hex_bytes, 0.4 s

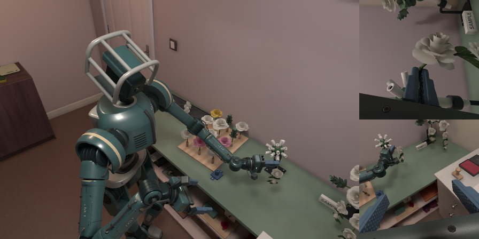R 91 735 506, 81 51 29, 34 0 -94, 110. L 515 922 831, 100 -5 -1, 5 98 21, 4. Base. Camera 1147, 1 61 79, 100 -2 0

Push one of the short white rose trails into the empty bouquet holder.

8008008008008008000007A480180D800800800FF2800800800
